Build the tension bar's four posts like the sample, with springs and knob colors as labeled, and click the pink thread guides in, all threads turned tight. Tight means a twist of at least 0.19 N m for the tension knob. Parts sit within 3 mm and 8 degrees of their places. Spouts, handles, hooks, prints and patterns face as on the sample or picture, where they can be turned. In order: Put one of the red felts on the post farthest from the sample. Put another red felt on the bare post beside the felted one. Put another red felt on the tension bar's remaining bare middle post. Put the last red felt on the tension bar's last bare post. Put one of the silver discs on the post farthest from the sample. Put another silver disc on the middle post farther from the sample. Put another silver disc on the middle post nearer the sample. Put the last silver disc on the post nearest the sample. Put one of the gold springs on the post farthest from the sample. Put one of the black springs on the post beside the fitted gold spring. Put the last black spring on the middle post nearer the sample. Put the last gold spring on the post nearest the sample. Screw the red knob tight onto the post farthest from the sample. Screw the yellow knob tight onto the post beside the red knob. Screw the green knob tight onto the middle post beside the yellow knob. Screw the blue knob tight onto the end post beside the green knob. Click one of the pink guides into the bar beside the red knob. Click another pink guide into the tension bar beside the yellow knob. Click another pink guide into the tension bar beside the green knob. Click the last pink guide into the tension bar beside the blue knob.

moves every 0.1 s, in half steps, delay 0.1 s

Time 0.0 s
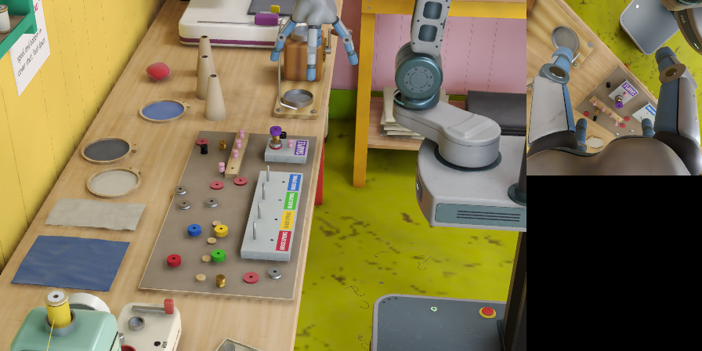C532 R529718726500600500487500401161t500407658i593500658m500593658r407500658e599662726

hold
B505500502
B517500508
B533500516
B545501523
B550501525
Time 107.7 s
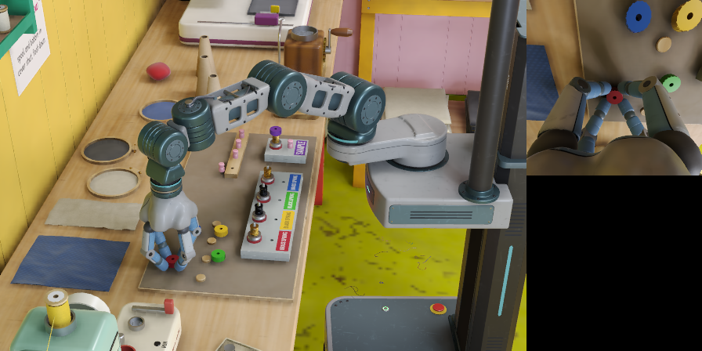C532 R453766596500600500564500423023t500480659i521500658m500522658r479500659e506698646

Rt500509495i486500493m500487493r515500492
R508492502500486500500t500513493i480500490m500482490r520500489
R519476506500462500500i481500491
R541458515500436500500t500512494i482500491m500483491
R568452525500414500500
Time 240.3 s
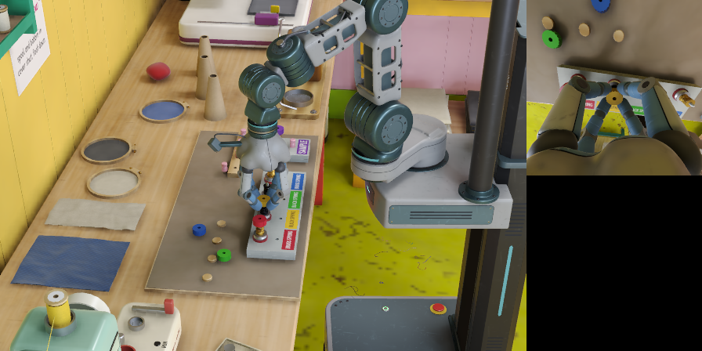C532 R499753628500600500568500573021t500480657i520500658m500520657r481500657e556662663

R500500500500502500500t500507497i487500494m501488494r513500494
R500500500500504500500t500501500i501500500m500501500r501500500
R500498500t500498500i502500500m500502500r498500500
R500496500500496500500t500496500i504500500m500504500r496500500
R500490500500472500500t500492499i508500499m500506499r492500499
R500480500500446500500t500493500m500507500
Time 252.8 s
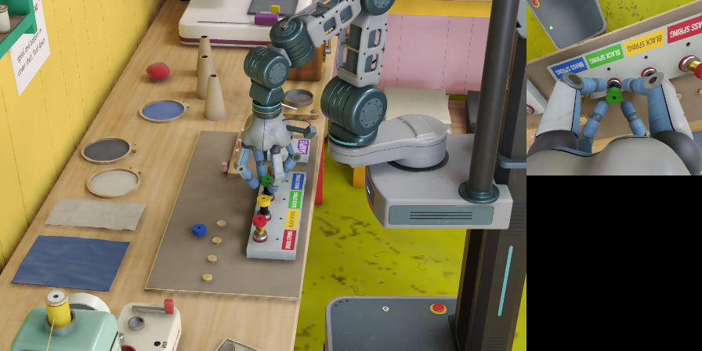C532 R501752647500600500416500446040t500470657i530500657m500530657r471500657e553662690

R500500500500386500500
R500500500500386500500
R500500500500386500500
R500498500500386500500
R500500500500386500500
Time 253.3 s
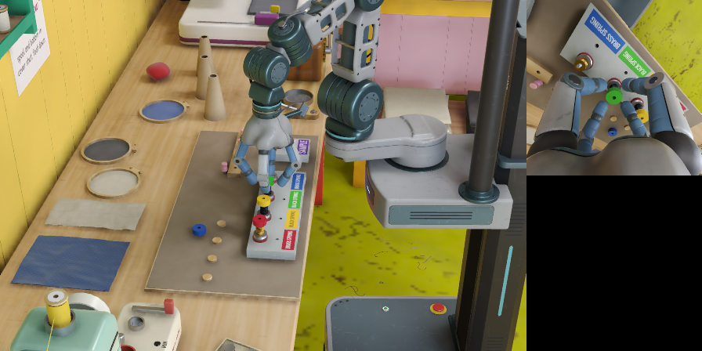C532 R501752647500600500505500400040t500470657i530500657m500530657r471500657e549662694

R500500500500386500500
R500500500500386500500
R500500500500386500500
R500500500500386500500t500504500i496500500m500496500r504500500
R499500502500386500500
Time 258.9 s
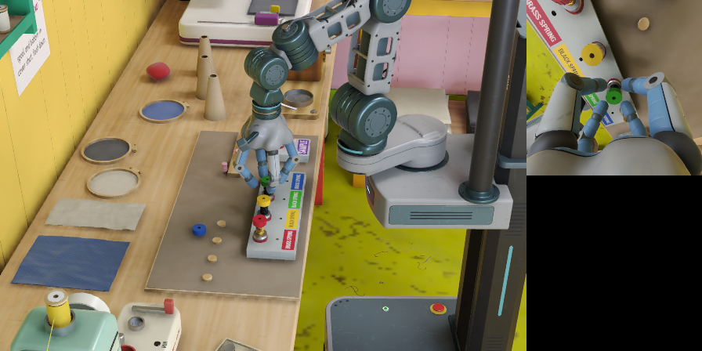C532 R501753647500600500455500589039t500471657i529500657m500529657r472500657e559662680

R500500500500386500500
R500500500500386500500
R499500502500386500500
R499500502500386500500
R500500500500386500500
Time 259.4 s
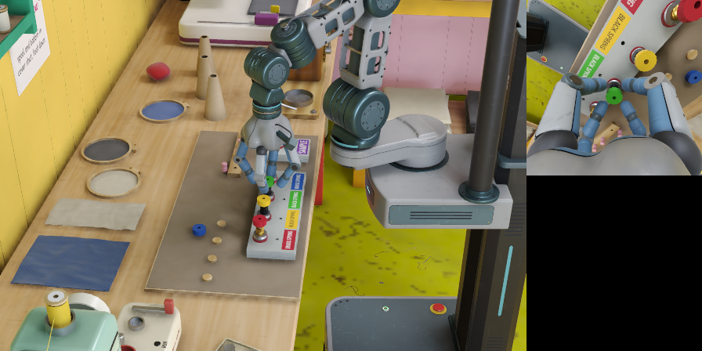C532 R501753647499600500400499505039t500471657i529500657m500529657r471500657e555662687

R500500500501386498500
R500500500501386498500
R498500499500386500500
R500500500500386500500
R500500500500386500500
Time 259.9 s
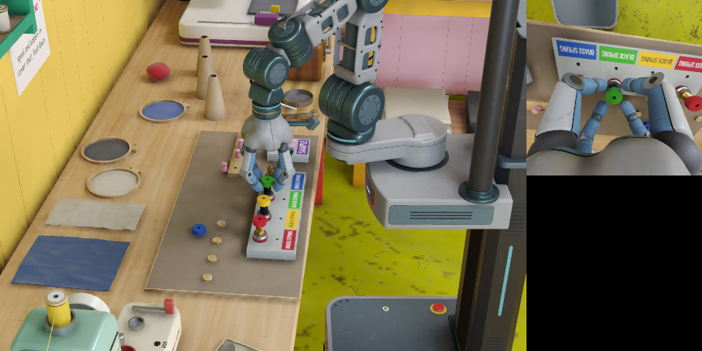C532 R501753647500600500445500416039t500471657i529500657m500529657r471500657e551662691

R500498500500386500500
R500498500500386500500
R499500502500388500500
R500500500500386500500
R500500500500386500500
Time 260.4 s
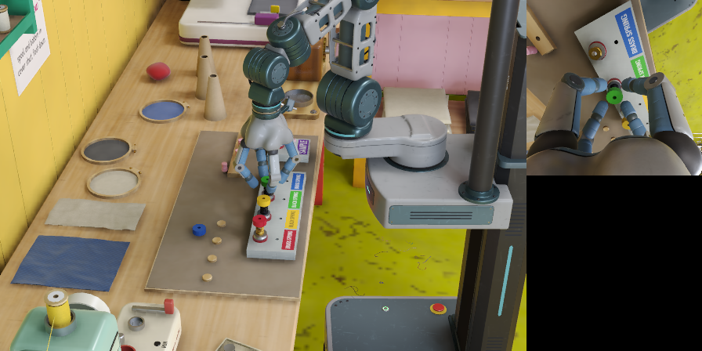C532 R500753647500600500545500411039t500471657i529500657m500529657r471500657e548662695

R500500500500386500500
R500500500500386500500
R500500500500386500500t500505500i496500500m500496500r504500500
R500500500500386500500
R500500500500386500500t500505500i496500500r504500500
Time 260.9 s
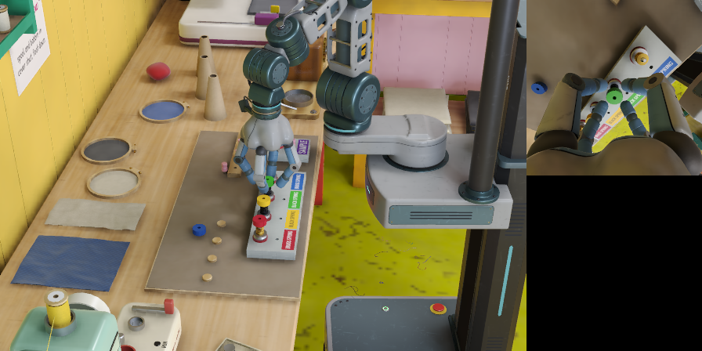C532 R500753647500600500600500494034t500474658i527500657m500527657r473500657e545662697

R502500501500386500500t500505500i496500500m500496500r504500500
R500500500498412499500t500505500i496500500r504500500
R500500500498456499500t500505500i496500500m500496500r504500500
R499500502500500500500t500500499i496500500m500496500r504500500
R502500501500534500500t500499499i496500500m500501500r504500500
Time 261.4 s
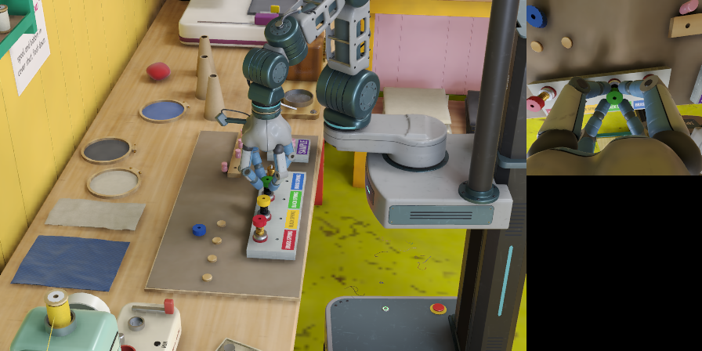C532 R500753647500600500586500550025t500479658i522500657m500523657r478500657e544662698

R500500500500564500500t500505498i496500498m500496498r504500498
R500500500500592500500t500512496i487500494m500487494r513500494
R500500500500608500500t500517493i479500488m500479489r521500488
R500498500500614500500t500516492i478500487m500478488r522500487
R500498500500614500500r521500488
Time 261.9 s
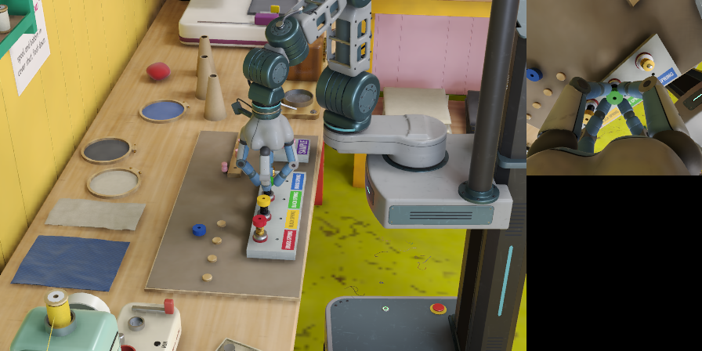C532 R500753647500600500596500471021t500481657i520500657m500521656r480500656e546662697

R500498500500614500500
R500498500500614500500
R501498498501614498500
R501498498500614500500
R501498498500614500500
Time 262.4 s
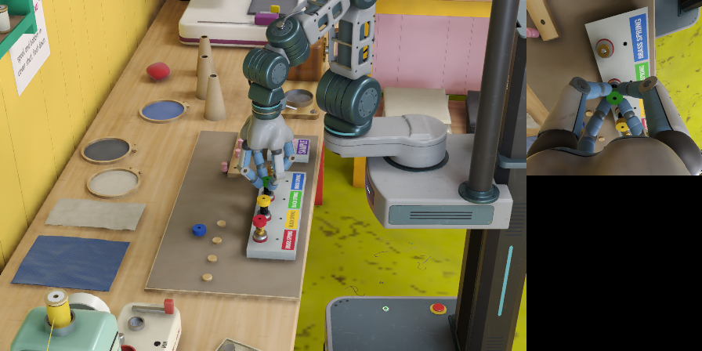C532 R501753647500600500523500403020t500481657i520500657m500521656r480500656e548662695

R501498498500616500500
R501498498500614500500
R499498497500614500500
R498498499500614500500
R498498499500614500500
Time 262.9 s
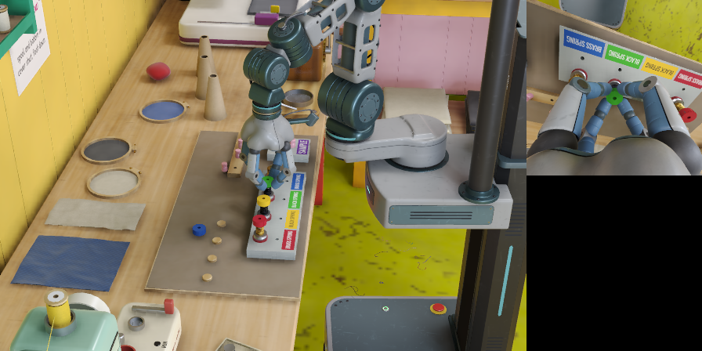C532 R501753647500600500428500431020t500481657i520500656m500521656r480500656e551662691

R498498499499614502500
R498498499499614502500
R498498499500616500500
R498498499500616500500
R498498499500614500500
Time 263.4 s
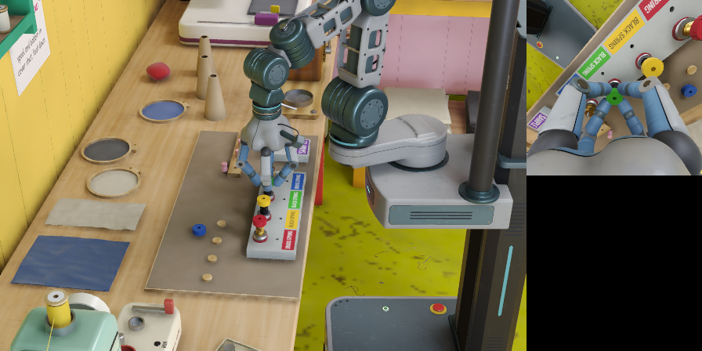C532 R501753647500600500404500528020t500481657i520500656m500521656r480500656e555662686

R498498499499614502500
R497498501499614502500
R497498501500614500500
R497500501500614500500
R499500502502616501500
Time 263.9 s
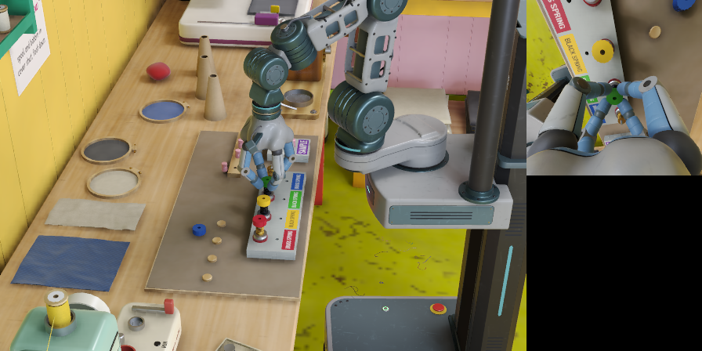C532 R501753646501600500476500597020t500481657i520500656m500521656r480500656e559662679

R499498502502616501500
R499498502500614500500
R499500502500614500500
R499500502502590501500
R500498500502548501500
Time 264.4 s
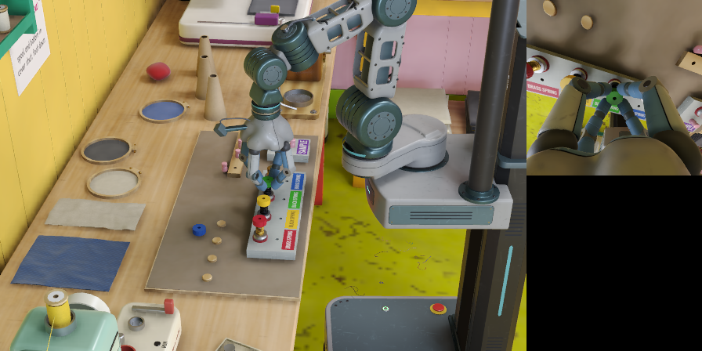C532 R500753646500600500567500575021t500481657i520500656m500521656r480500656e562662673

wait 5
R499498502
hold
hold
R501498503500504500500t500507497i489500495m500489495r511500495
Rt500501500i501500500m500501500r499500500
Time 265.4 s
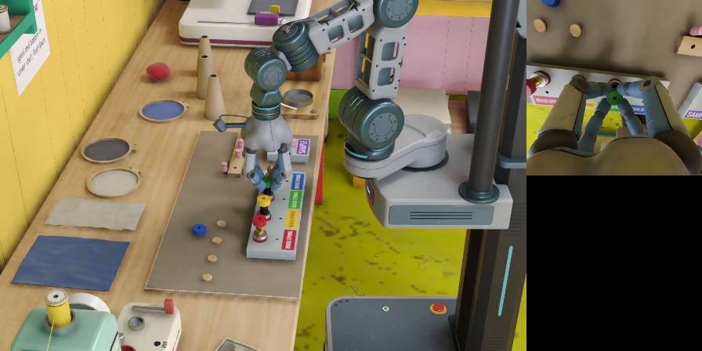C532 R501753646500600500571500571021t500481657i520500656m500521656r480500656e563662672

R499496502t500498500i502500500m500502500r498500500
R500494500500498500500t500496500i504500500m500504500r496500500
R498486499500474500500t500493499i506500500m500506500r494500500
R495474496500446500500t500492499m500507500r494500500
R483466488500420500500t500495500m500503500r496500500
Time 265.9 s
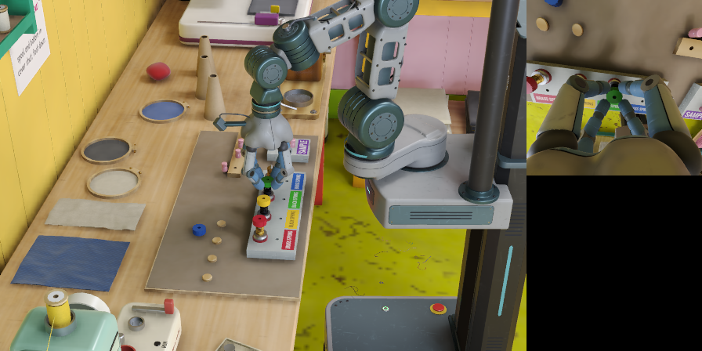C532 R500751646500600500562500579033t500475657i525500657m500526657r474500657e563662674

R469464478500404500500t500500501i501500501m500500501r500500501
R455472469500396500500
R448482465500394500500r501500500
R445492462500392500500
R443498461500392500500
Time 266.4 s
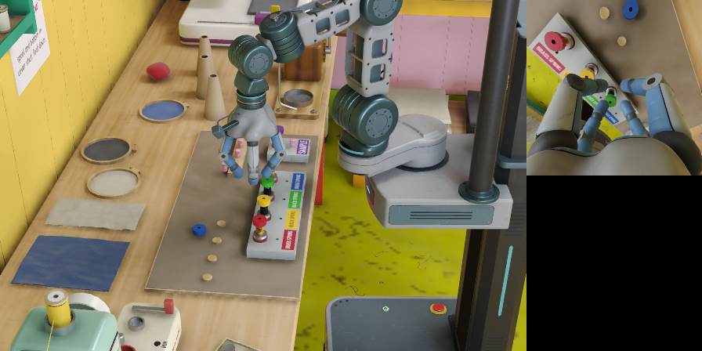C532 R490744639500600500477500597036t500473658i527500658m500527658r473500658e550662673

R443504461500394500500
R443506461498394499500
R443510461498392499500
R444512464497392501500
R448514465499394502500
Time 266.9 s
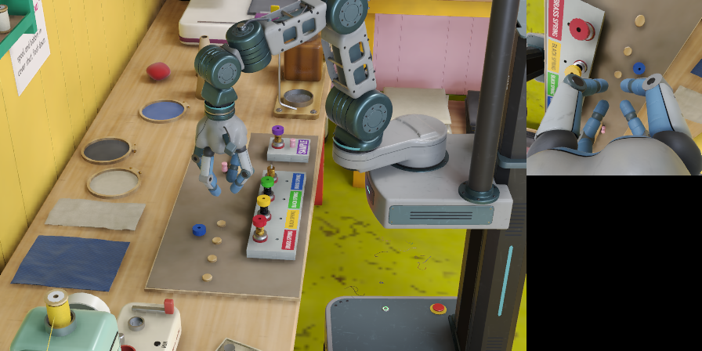C532 R475745629501600500406500535035t500473658i527500658m500527658r473500657e532666667

R453512469499396502500
R462510474500410500500
R472508481498430499500
R486504490497460501500
hold
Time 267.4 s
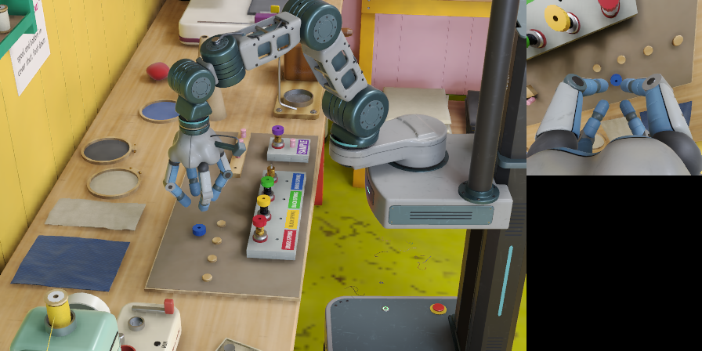C532 R465748622501600500409501458035t500473658i527500658m500527658r473500657e522671663

hold
hold
hold
hold
R499528502
R499556502
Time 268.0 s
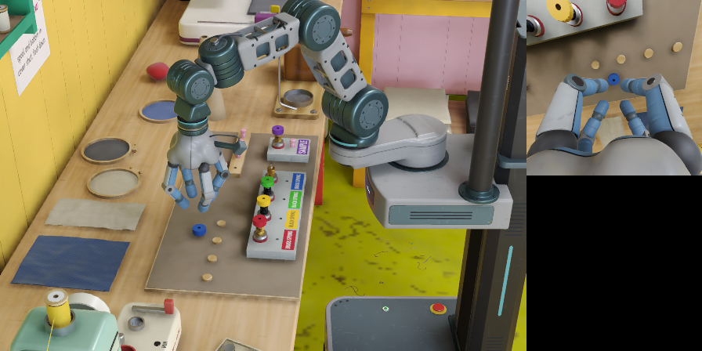C532 R465748622500600499410499456035t500473658i527500658m500527658r473500657e522671664

R499574502
R500572500
R500556500
R500536500500500500500t500506500i494500500m500495500r504500500
R501516503
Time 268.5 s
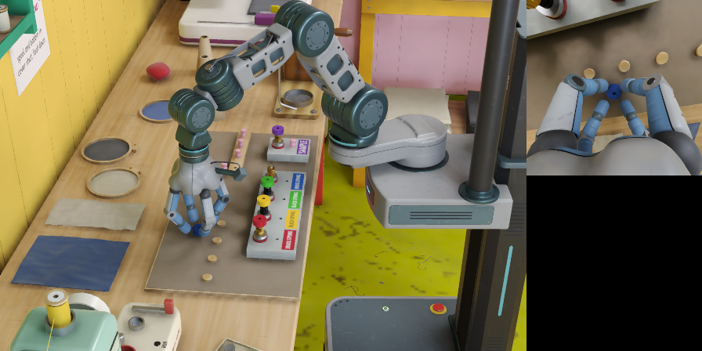C532 R464765622500600500410500456035t500473658i527500658m500527658r473500657e519674661

R501504503500498500500t500506500i494500500m500495500r504500500
R500500500t500506500i494500500m500495500r504500501
Rt500506500i494500500m500494500r504500501
Rt500501499i499500499m500499499r505500500
Rt500505497i494500497m500494497r505500497
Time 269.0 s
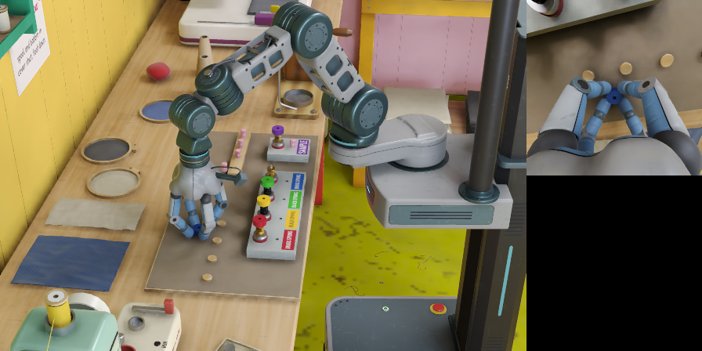C532 R465766622500600500411500455023t500480659i521500659m500522659r478500659e519674661

Rt500510495i486500493m500487493r512500493
R501496503500486500500t500514493i480500489m500480490r517500490
R505484506500460500500i480500490r518500491
R514472517500432500500
R528466532500410500500
